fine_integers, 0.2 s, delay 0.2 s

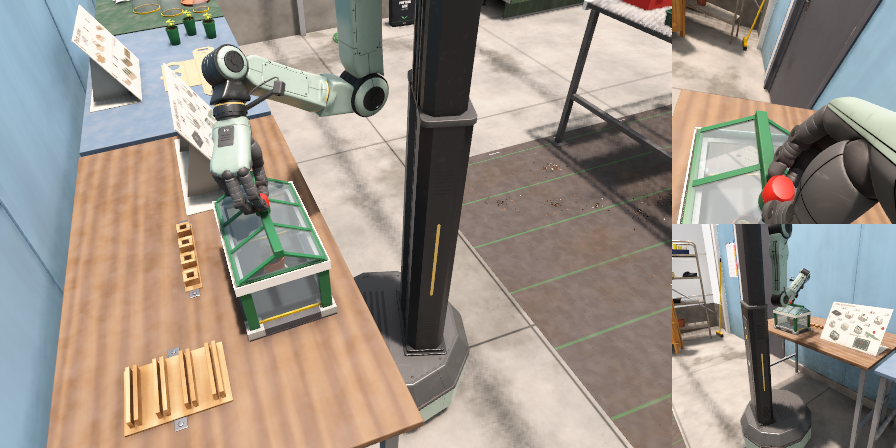R 282 278 251, -21 5 -98, 19 98 1, 22, tips 20 33 148, 31 74 149, 8 75 149, -13 52 67. Base. Camera 99 1037 857, 3 -74 -67, -100 1 -6
28198,27816,25066,-2715,-29106,-379,2213,1950,3306,14811,3122,7353,14939,843,7505,14862,-1349,5204,6701,0,0,0

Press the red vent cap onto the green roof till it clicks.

28206,27838,25491,-2725,-29090,-353,720,2153,6055,13919,2850,6041,14495,784,6335,14401,-1348,5213,6703,-15,0,-3
